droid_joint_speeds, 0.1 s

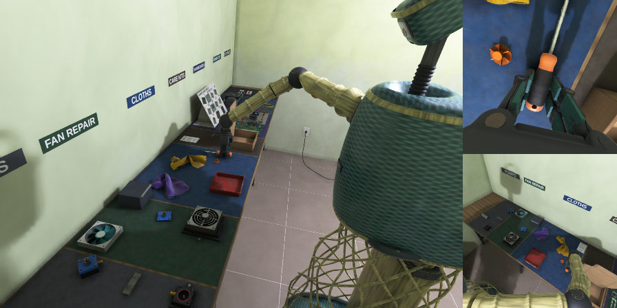R joints 103 62 39 81 -82 -54 -160, 722 -647 32, 0 -10 -99, -7 -99 10, 31. Torso joints 819. Base. Camera 461 847 858, 13 -87 -48, -98 -18 6

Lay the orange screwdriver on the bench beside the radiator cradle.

[0.30, 0.16, -0.01, 0.23, -0.06, -0.16, 0.05, 1.00, -0.004, 0.000, 0.000, 0.00]
